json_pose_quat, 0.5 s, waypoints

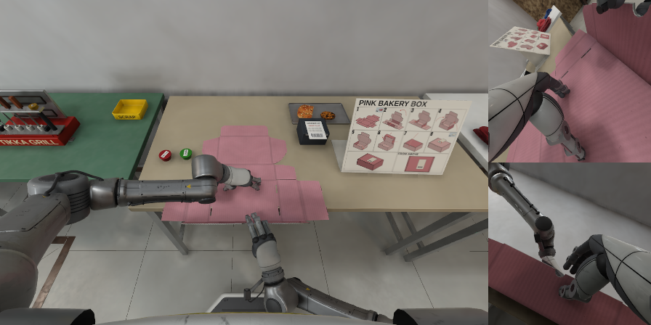R 392 -23 77, 93 29 -24, 23 5 97, 32, tips 14 23 135, 25 71 135, 7 71 135, -11 43 72. L 556 10 14, 25 0 -97, -13 99 -4, 104, tips 9 12 132, 25 -113 134, 7 -113 135, -11 -44 72. Base. Head 0 52. Camera 124 0 731, 62 0 -79, 0 -100 0
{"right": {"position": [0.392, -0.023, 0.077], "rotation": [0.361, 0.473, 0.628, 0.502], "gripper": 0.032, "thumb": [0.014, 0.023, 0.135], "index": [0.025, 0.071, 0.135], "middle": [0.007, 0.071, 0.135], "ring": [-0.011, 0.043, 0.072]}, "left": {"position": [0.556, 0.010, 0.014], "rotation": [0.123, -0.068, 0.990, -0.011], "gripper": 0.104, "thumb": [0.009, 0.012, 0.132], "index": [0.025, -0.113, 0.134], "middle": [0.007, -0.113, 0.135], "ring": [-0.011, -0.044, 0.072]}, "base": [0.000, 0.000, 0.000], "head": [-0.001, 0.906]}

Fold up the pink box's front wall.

{"right": {"position": [0.468, -0.022, 0.070], "rotation": [0.349, 0.481, 0.639, 0.489], "gripper": 0.017, "thumb": [0.017, 0.037, 0.132], "index": [0.025, 0.071, 0.136], "middle": [0.007, 0.072, 0.135]}, "left": {"position": [0.555, 0.012, 0.002], "rotation": [0.119, -0.069, 0.990, -0.007], "gripper": 0.094, "thumb": [0.010, 0.005, 0.134], "index": [0.028, -0.101, 0.138], "ring": [-0.010, -0.043, 0.072]}, "base": [0.001, 0.000, 0.000]}
